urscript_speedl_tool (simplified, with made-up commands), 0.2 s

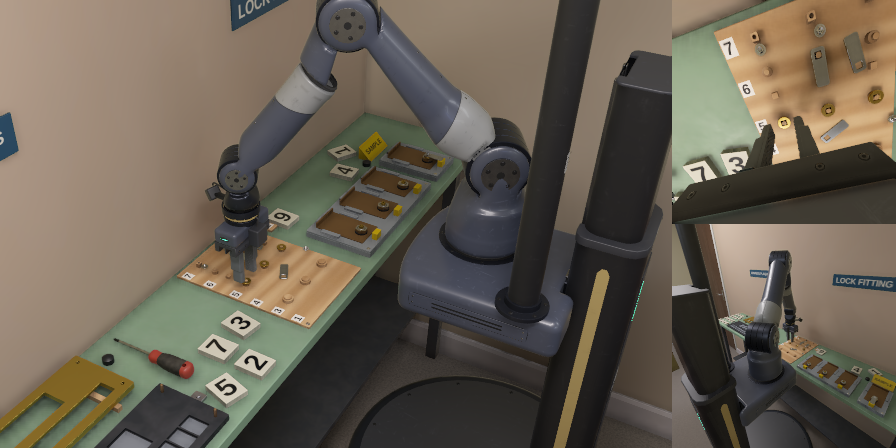R -153 974 1259, 1 100 0, 49 0 87, 29. Base. Camera 1008, 1 57 82, 100 -2 0

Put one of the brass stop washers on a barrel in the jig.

speedl(in_tool([-0.001, 0.000, 0.046, 0.00, 0.00, 0.00]), a=5)
rq_move(187)
set_base([0.000, 0.000, 0.00])
